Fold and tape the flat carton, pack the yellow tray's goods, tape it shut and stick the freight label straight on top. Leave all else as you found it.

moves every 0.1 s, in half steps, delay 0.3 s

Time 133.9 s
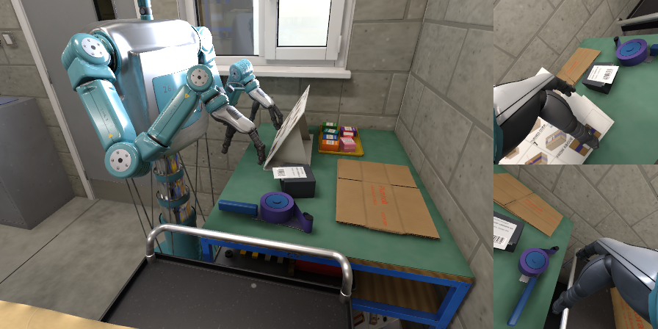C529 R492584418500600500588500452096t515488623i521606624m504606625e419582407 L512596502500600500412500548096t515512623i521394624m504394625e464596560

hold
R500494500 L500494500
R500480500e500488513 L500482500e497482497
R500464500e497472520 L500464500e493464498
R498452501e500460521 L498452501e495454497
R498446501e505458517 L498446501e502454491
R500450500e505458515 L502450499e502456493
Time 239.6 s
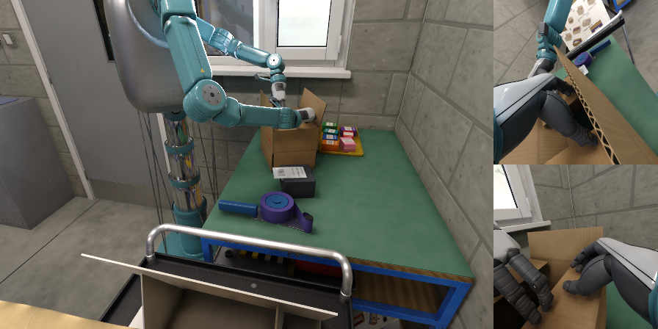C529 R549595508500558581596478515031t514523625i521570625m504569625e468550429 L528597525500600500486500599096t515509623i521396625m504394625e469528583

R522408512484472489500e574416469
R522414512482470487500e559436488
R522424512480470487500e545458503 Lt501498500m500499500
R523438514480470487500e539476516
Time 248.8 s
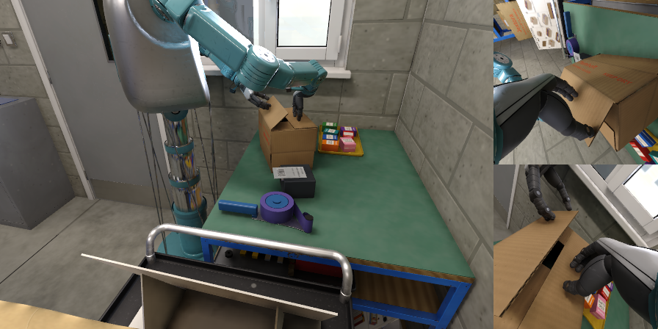C529 R548594519497600504496496600030t515524624i521569626m504569625e505533444 L518587544588548500508485599072t515497625i520411625m504409626e445535626

L526534508483528505500t501498499i502500500
L521534505481524505500
L517532503483518505500
Rt503499501 L512524502488512504500t501500500i503502501
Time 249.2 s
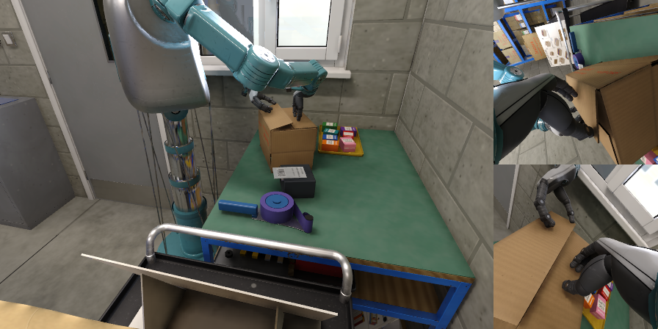C529 R548594519497600504496496600031t516523625i521569626m504569625e505533444 L523592544583549474533494594071t514496625i520410625m504410625e452527626

L509518503494506503500t500501501i504502501
Rt502499500 Lt501502501
Rt502499500 Lt502502501
Lt503502500i505502500
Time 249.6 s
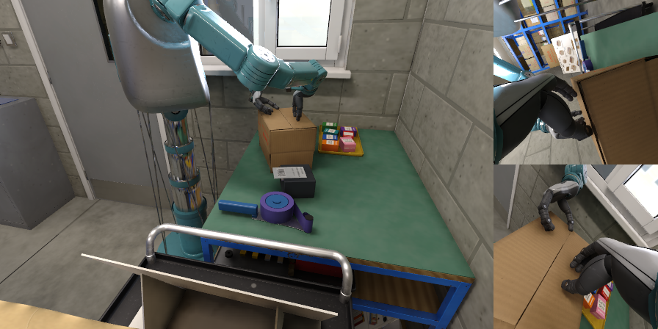C529 R548594519497600504496496600030t517524625i521569626m504569625e505533444 L525595544578546457545507589069t514494624i519410625m504410625e455530620

Rt502499500 Lt504502500
L506510501
Rt502499500 L506500501t505503501i506502501
L512492500
L522490500
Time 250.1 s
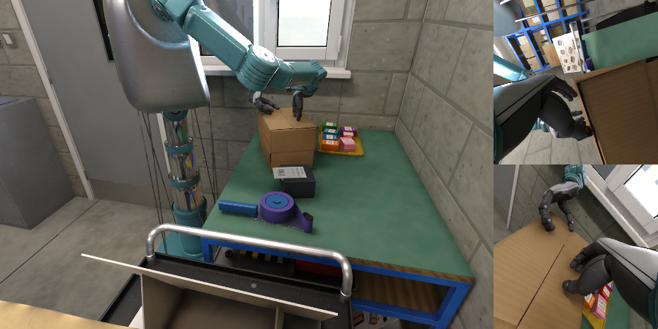C529 R547594519497600504496496600030t516524624i521569626m504569625e505533444 L525595544578546457545508589070t513495624i519410625m504410625e455530620

R498514498 L528494499
Rt503499501 L528504499i501502500
L518516499500502500500t499502499
L510520500t498499499i500502499
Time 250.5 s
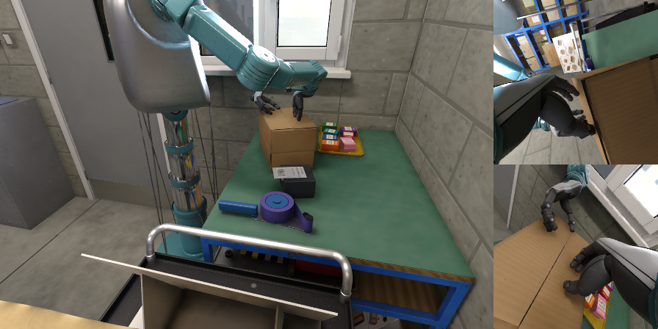C529 R548594519496600504496496600030t515524624i521569626m504569625e505533444 L527593544577547457545507589070t518495625i525411626m504410625e456529620

L506518501
Li500502500
Lt502498500
Li502503501
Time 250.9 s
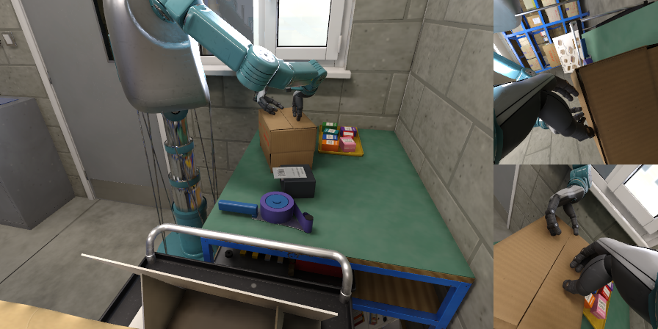C529 R547594519496600504496496600029t515525624i521569626m504569625e505533444 L529595544577546456546508588072t514497624i522410625m504410625e458529617

Lt504498501
R498508498t501494501i500505500m500505500
R498498498t501487500i500510500m500510500 Lt505498501
R495484497500494500500t501485500
R495468497498486500500 Lt506497500
R489464496496478501500t499499500
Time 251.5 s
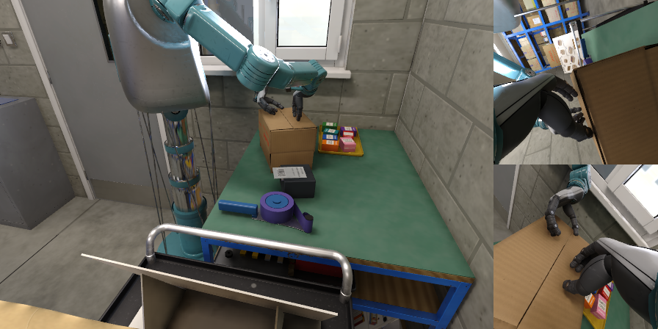C529 R547594519496600504496496600031t515524625i522570626m504570625e505533444 L529595544577546456546508588071t512497624i520410625m504410625e458530616

R483474495492470499500t499503500 Lt507497500
R481482493492464499500 Lt507497501i503504501
R479486493492462499500 Lt508497501
R478488491490464500500 L502512500i504504501
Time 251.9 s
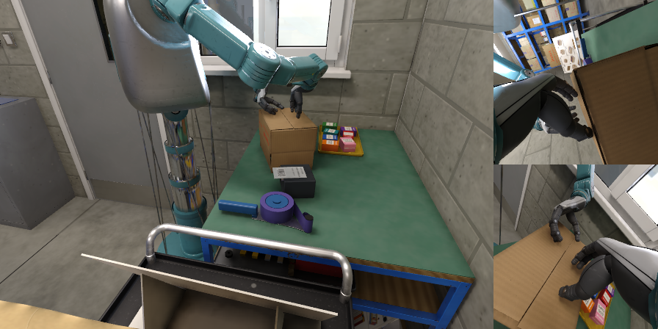C529 R545589518496600502487498599053t516511625i522579626m504579625e506531443 L530595544577546456546508588071t513496624i520410625m504410625e458529616

R478488491490464500500
R478488491492464501500 Lt508496500
R478490491492464501500 Lt509496500
R480494489492464503500 Li503503500
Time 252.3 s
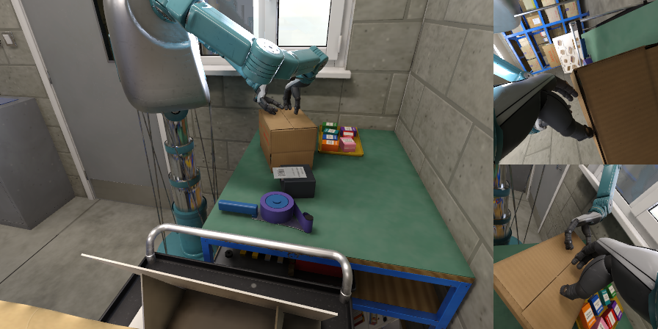C529 R540585516498600494461504592050t515514625i522579626m504579625e508529445 L530595544577546456547508588071t513497624i521411626m504410625e458529616

R481498485490462504500
R481502483493462505500 Lt509496501
R481504483493464507500
R483508481493466509500e509492517 Lt510495501
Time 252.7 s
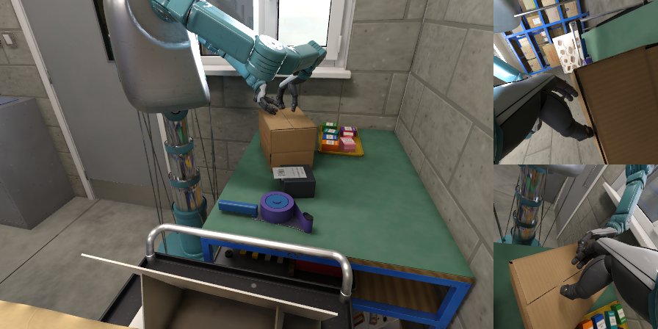C529 R535583514500599488438509578050t515514625i522579626m504579625e510527448 L530595544577546455547508588071t514496624i521411626m504410625e458529616

R485510480494466511500
R484512478494464511500
R482512479493464509500
R482512475495464509500 Lt511495500
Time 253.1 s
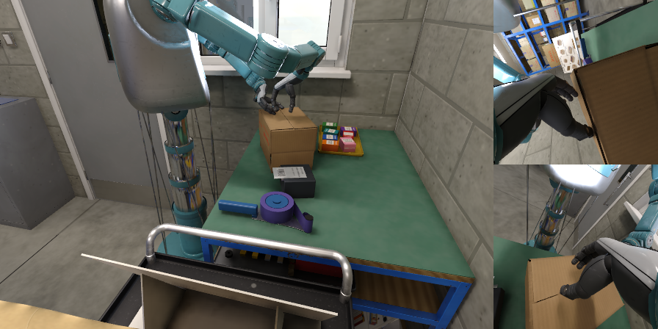C529 R531583510499599483419509559050t515514625i522579626m504579625e512526451 L530595544577546456546507588071t514496625i521410625m504410625e458529616

R481512471497464509500 Li503504500
R478512467497462509500
R477512461499462508500
R477510457501462506500e500490478 Lt511495500
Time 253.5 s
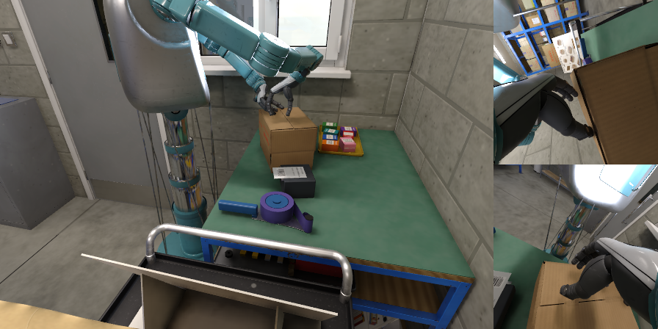C529 R527585505497598479406505535050t515514625i522579626m504579625e513526454 L530595544577546456546507588071t514496625i521410625m504410625e458529616

R476508453503464506500e501482469
R476508451505464505500e498484466 Lt512495500
R474508452505464505500e498482466
R473508450505464505500e496482464 Li503505500
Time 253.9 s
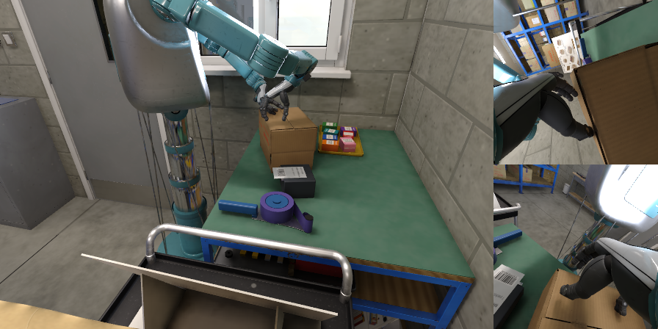C529 R522588497498598478400500508050t515514625i522579626m504579625e512526452 L530595544577546456546507588071t514496624i521410625m504410625e458529616

R473508450507464507500e492488463 Li503505501
R473510448507464507500
R475510447505464505500
R475514445505464505500
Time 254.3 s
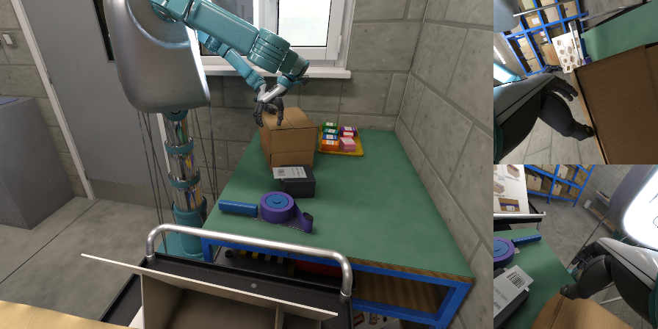C529 R516589487501598482402497481050t515514625i522579626m504579625e512522444 L530595544577546456546507588071t514496624i521410625m504410625e458529616

R474520443505464505500
R474526440505462503500 Lt512494500
R475534435505462503500 Li502506500
R476544431504464501500
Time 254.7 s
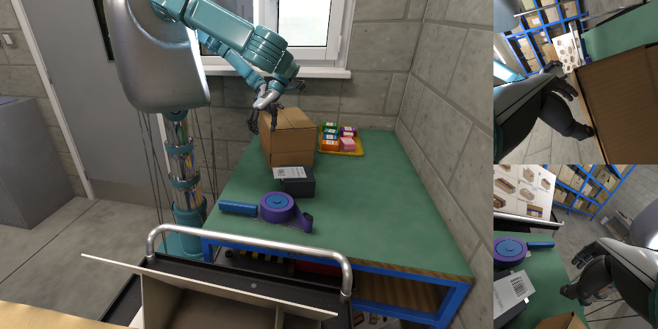C529 R510591476501599487411495456050t515514625i522579626m504579625e509521436 L530595544577546456547507588071t515496624i521410625m504410625e458529616

R476554427502464502500
R475560425502464500500 Lt513494501i502506501
R475564423504464499500
R475566421504462499500
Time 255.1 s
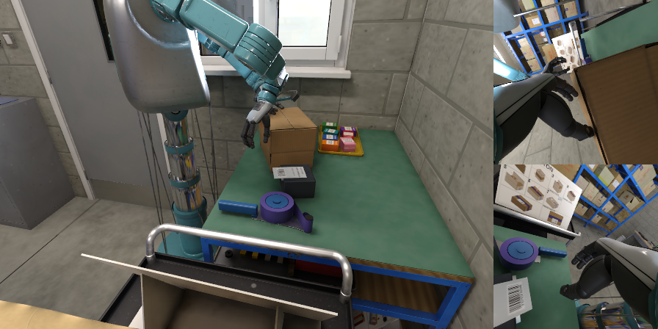C529 R504599462502600491426495433050t515514625i522579626m504579625e503520427 L530595544577546456547507588071t515496624i521410625m504410625e458529616

R474566419504462499500
R477564421504464497500 Lt513494500
R477562423502466498500
R479554435502470500500 Lt513493500
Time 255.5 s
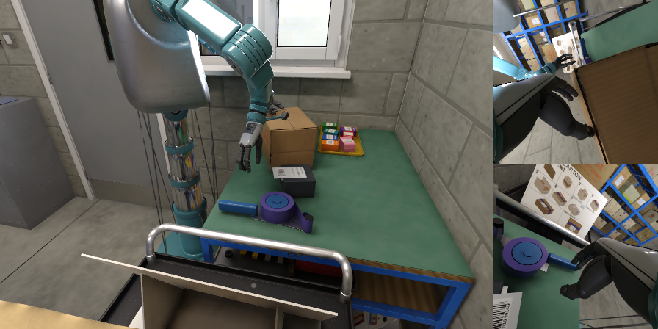C529 R499612446504600494447497415050t515514625i522579626m504579625e497520420 L530595544577546456546507588071t515496625i521411626m504410625e458529616

R486540452502478500500
R493524473502486500500
R498510488
hold
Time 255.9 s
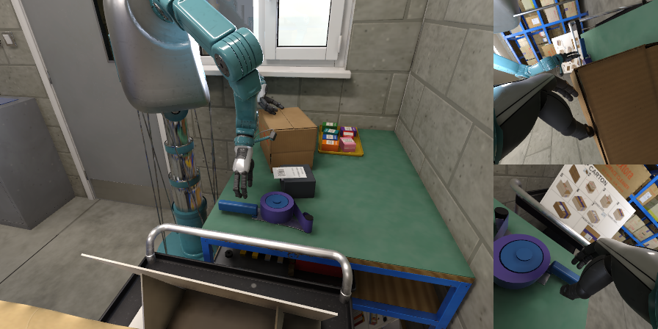C529 R493625431506600497470499405050t515514625i522579626m504579625e492521416 L530595544577546456546507588070t515496625i521411626m504410625e458529616

Li502506500
hold
hold
Lt513493499
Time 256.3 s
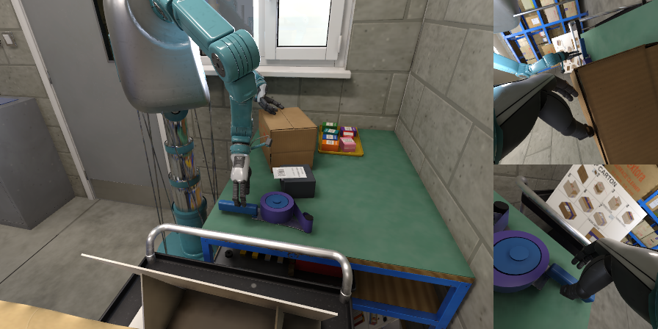C529 R492628427506600499476500403050t515514625i522579626m504579625e490521415 L530595544577546456546507588070t515496625i521411626m504410625e458529616

R504502501
hold
Li501506500
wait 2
R500514500
R496528501 Li502504500
R494542501
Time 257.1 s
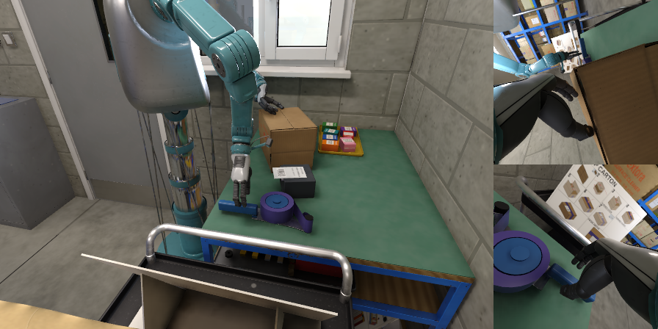C529 R493628427506600498476500403050t515514625i522579626m504579625e491521416 L530595544577546456546506588070t515496624i521412625m504410625e458529616

R496550501 Lt513494501
R498550498
R500544498
R502530500 Li502503500
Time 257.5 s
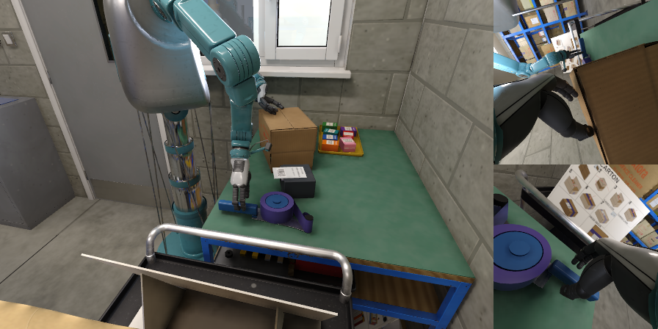C529 R492633427506600498475500403050t515514625i522579626m504579625e491525418 L530595544578546457546506589070t515495624i521412625m504410625e458529616

R502518502 Li502503501
hold
R502506502
Rm500501501
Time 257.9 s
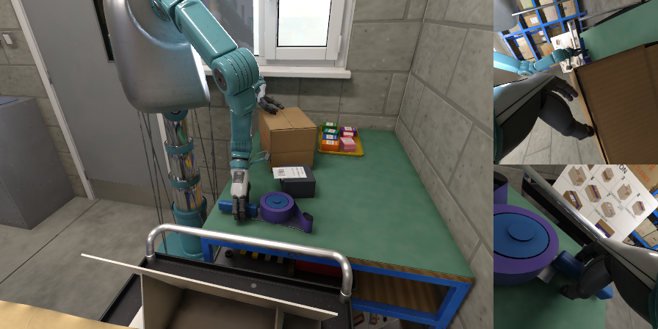C529 R491642427506600498476500403050t515514625i522579626m504579625e490531422 L530595544578546457546506589069t515495624i521412625m504410625e458529617

Lt514495500i502503500
Rt500503500i500496500m500498501
Rt500505500i500494500m500496501 Li503502500
Ri500494500 Lt514496500
Rt500505500i500493500m500495501
R503508504502502498500t500505499i500493499m500495500 Lt513496500
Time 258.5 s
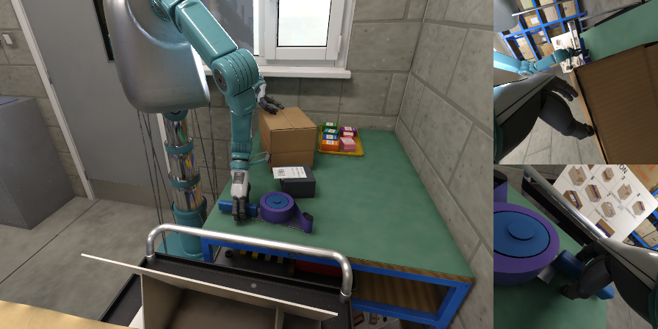C529 R491642427506600498476499403049t515514625i522578626m504579625e490532423 L530595544578546457546506589069t515495625i521412625m504410625e458529616

Rt500505500i500493500
Rt500505500i500494500m500495500
Rt500504500i500495500 Li502501500
Rt500505500i500494500
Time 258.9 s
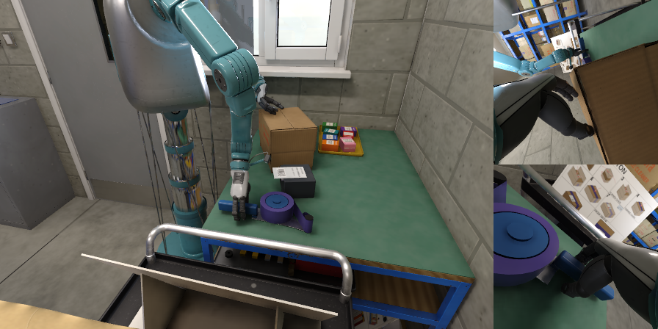C529 R491642426506600497475499403039t515518625i521569626m504576625e490532423 L530595544578546457546506589069t515495625i521412625m504410625e458529616

Rt500506500i500494500 Lt512497499
Rt500506500i500499500
Rt500507499 Lt512497500
R503508506t500508499m500499500
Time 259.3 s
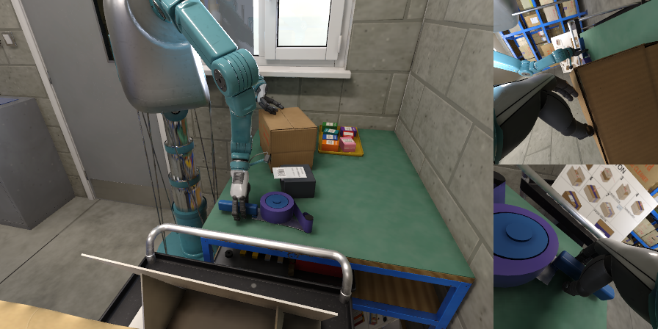C529 R491642426507600497475499403033t515522625i522563626m504576625e490532423 L530595544578546457546506589069t515495625i521411625m504410625e458529616

Rt500507499 Li502501501
Rt500504500
Rt500506498i499493498m500497500 Lt511497500
Rt502520493i499484494m500491498 Lt511498500
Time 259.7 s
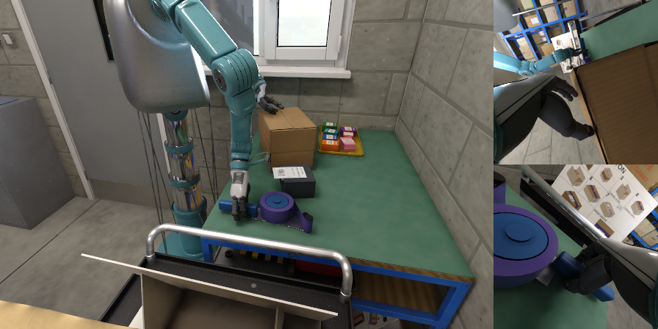C529 R491642426507600497475499403027t515527624i522562626m504576625e490532423 L530595544578546457546506589069t515495624i521411625m504410625e458529616

Rt503532486i498476489m500486496
Rt504533485i498475489m500485497
Rt502522489i498483492m500488497
Rt504519490i497484493m500496500 Li503500499
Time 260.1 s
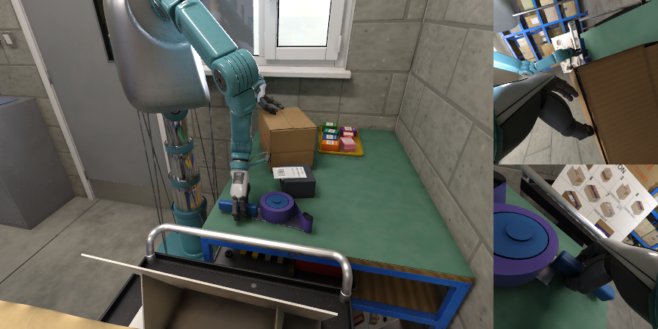C529 R491642426507600497475499403022t515531624i521560625m504577625e490532423 L530595544577546456546506588069t515495624i521411626m504410625e458529616

Rt504520490i497482492m500498500 Lt511498500
Ri498481491m500498500 Lt511499501i502500500
Rt512520490i499491495m500489500
Rt514521489i499490494m500484490 Lt510499501i502499500
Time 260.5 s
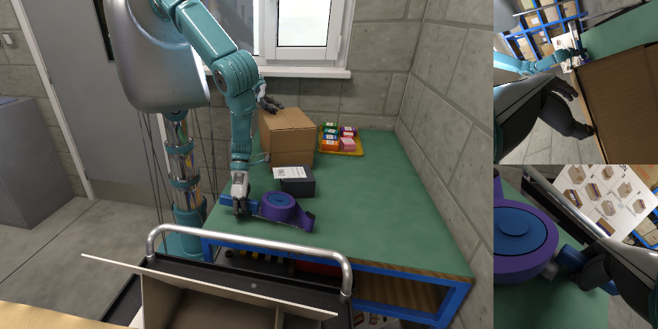C529 R491643427507600498475500403000t515546619i521552623m505561621e490532423 L530595544577546456546506588069t515495624i521411626m504410625e458529617

Rt514520489m501484490
Rt512518491m501485489 Li503499500
Rt511516491m502487488
Rm501488487
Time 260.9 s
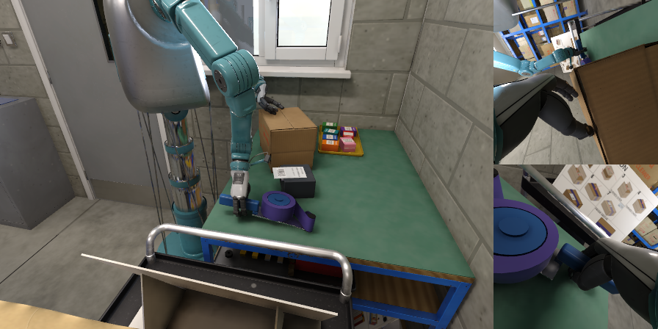C529 R491643427507600498475500403000t517547619i521555623m504551620e490532423 L530595544578546457546506589069t515495625i521412625m504410625e458529617

Rt509517490i499486493m498489486 Li503499500
Rt511518489i500489495m497490486
Rm496492485 Lt510500499i503498500
Rm497493485 Lt509500499
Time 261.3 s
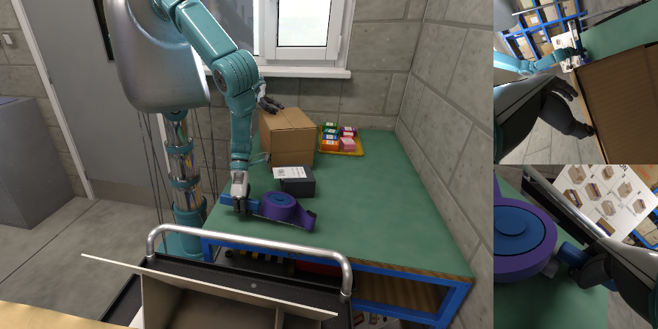C529 R491643427507600498475500403000t520548619i521556623m506535605e490532423 L530595544578546457546506589069t515495625i521411625m504410625e458529617

Rt510517490m501494485
Rm505496487
Rm505498491
Ri497486494m503503497
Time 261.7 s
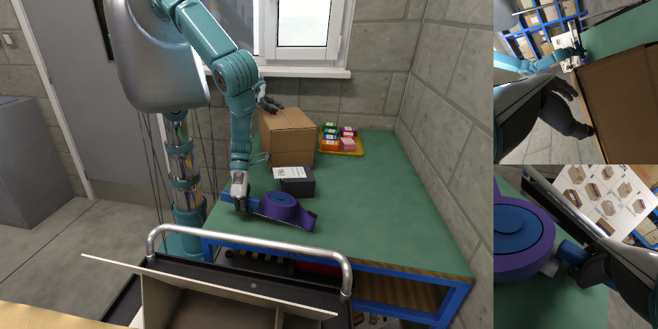C529 R491643427507600498475500403000t523549619i523557624m502525588e490532423 L530595544578546457546506589069t515495624i521411625m504410625e458529616

Rt509516490i497483492m501506500 Lt509501501i503498501
Rt508515490m500508503
Rt505512492i499483491m499509503
Rt504509494i499488492m498508502
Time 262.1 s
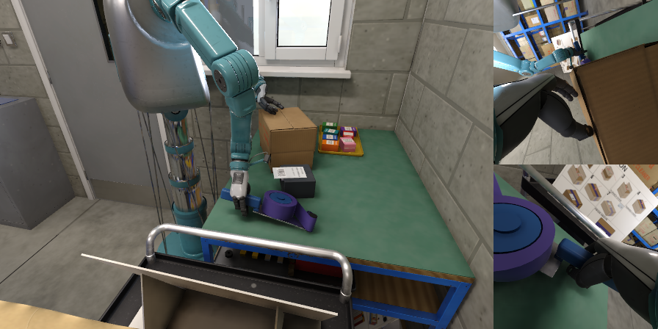C529 R491643427507600498475500403000t526550618i522557624m506524579e490532423 L530595544577546456546507589069t514495624i521411625m504410625e458529616

Rt503508494i499491492m499502494
Ri498488490m499498489
Ri498486488m500497488 Li504497499
Rt499506496i499487487m501498487
